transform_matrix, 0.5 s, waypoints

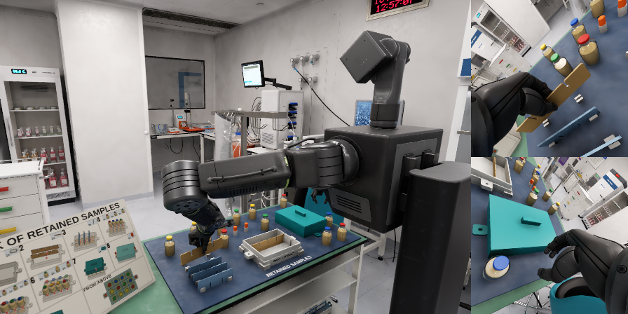R 495 -332 1013, 0 0 -100, 71 70 1, 29, tips 13 18 104, 20 60 106, 5 60 105, -8 34 56, -18 33 50. L 474 321 970, 1 0 -100, -100 0 -1, 0, tips 13 -34 105, 20 -47 105, 5 -45 106, -8 -34 52, -18 -33 47. Base. Camera -328 695 1515, 82 -53 -22, -54 -84 1
right matrix: -0.705 0.709 0.003 0.495 0.709 0.705 0.005 -0.332 0.001 0.005 -1.000 1.013; gripper: 0.029; thumb: 0.013 0.018 0.104; index: 0.020 0.060 0.106; middle: 0.005 0.060 0.105; ring: -0.008 0.034 0.056; little: -0.018 0.033 0.050
left matrix: 0.002 -1.000 0.008 0.474 -1.000 -0.002 -0.003 0.321 0.003 -0.008 -1.000 0.970; gripper: 0.000; thumb: 0.013 -0.034 0.105; index: 0.020 -0.047 0.105; middle: 0.005 -0.045 0.106; ring: -0.008 -0.034 0.052; little: -0.018 -0.033 0.047
base: 0.000 0.000 0.000

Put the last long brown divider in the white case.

right gripper: 0.030; thumb: 0.013 0.018 0.105; ring: -0.009 0.033 0.057; little: -0.017 0.032 0.050
left matrix: 0.000 -1.000 0.004 0.437 -1.000 0.000 0.001 0.206 -0.001 -0.004 -1.000 1.011; thumb: 0.013 -0.040 0.103; index: 0.019 -0.045 0.104; middle: 0.005 -0.042 0.104; little: -0.018 -0.034 0.047
